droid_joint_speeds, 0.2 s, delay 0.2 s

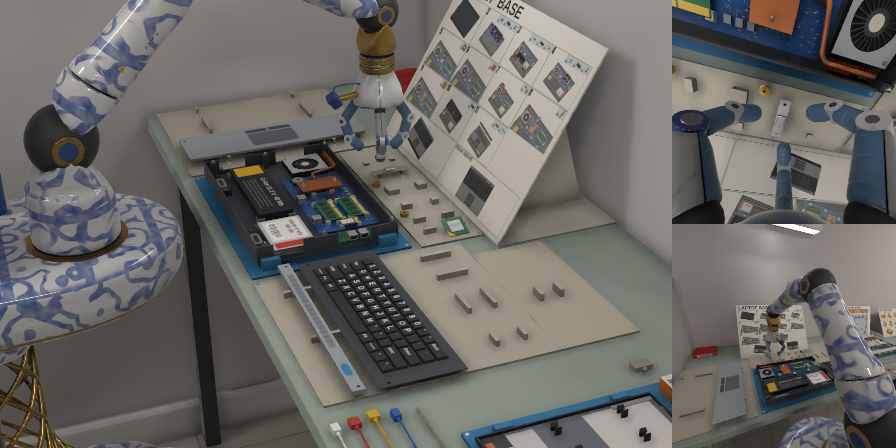R joints -3 38 3 81 -2 61 -68, 593 43 42, 0 1 -100, 27 96 1, 55, tips 0 -36 137, 31 18 137, -31 18 137. Torso joints 448. Base. Camera -65 -1623 832, 29 84 -46, 94 -34 -3

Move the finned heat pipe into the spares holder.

[-0.37, -0.36, -0.54, 0.63, 0.31, -0.25, 1.33, 0.61, 0.000, 0.000, 0.000, 0.000, 0.000, 0.000, 0.000, 0.000, 0.000, -0.001, 0.000, 0.000, 0.00]
